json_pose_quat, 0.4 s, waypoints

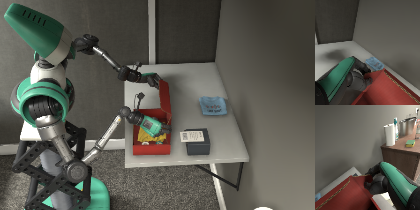R 555 -131 196, 69 43 -58, 52 -85 0, 0, tips 13 41 123, 23 53 125, 7 57 126, -10 43 56, -22 42 50. L 563 185 196, 68 -46 -58, -56 -83 0, 0, tips 16 -38 124, 24 -52 125, 6 -52 125, -10 -43 56, -22 -41 51. Base. Camera 376 -1496 1381, 8 79 -61, 100 -10 0
{"right": {"position": [0.555, -0.131, 0.196], "rotation": [0.126, -0.856, -0.241, -0.440], "gripper": 0.000, "thumb": [0.013, 0.041, 0.123], "index": [0.023, 0.053, 0.125], "middle": [0.007, 0.057, 0.126], "ring": [-0.010, 0.043, 0.056], "little": [-0.022, 0.042, 0.050]}, "left": {"position": [0.563, 0.185, 0.196], "rotation": [0.135, 0.850, -0.257, 0.440], "gripper": 0.000, "thumb": [0.016, -0.038, 0.124], "index": [0.024, -0.052, 0.125], "middle": [0.006, -0.052, 0.125], "ring": [-0.010, -0.043, 0.056], "little": [-0.022, -0.041, 0.051]}, "base": [0.000, 0.000, 0.000]}

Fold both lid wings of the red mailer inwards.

{"right": {"position": [0.552, -0.126, 0.196], "rotation": [0.118, -0.860, -0.228, -0.442], "thumb": [0.020, 0.046, 0.121], "index": [0.022, 0.049, 0.124], "middle": [0.006, 0.046, 0.121], "little": [-0.022, 0.042, 0.051]}, "left": {"position": [0.561, 0.180, 0.196], "rotation": [0.134, 0.850, -0.257, 0.441], "thumb": [0.019, -0.045, 0.122], "index": [0.022, -0.047, 0.122], "middle": [0.005, -0.044, 0.122], "ring": [-0.011, -0.042, 0.056], "little": [-0.021, -0.041, 0.051]}}
